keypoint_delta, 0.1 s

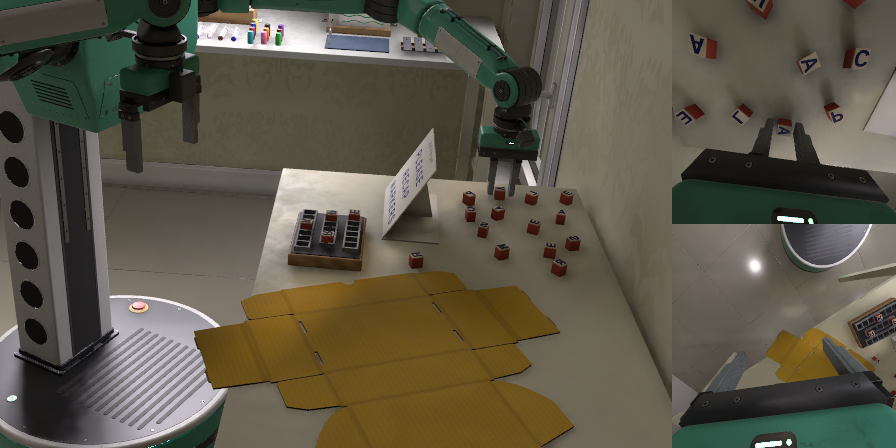R -207 480 1107, 0 100 0, 47 0 88, 110. L 366 731 1573, 0 100 0, -100 0 7, 29. Base. Camera 754, 3 47 88, 100 -6 0

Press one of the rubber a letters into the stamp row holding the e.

R500500500500500500500500500 L500500500529500498471500502 B500500500
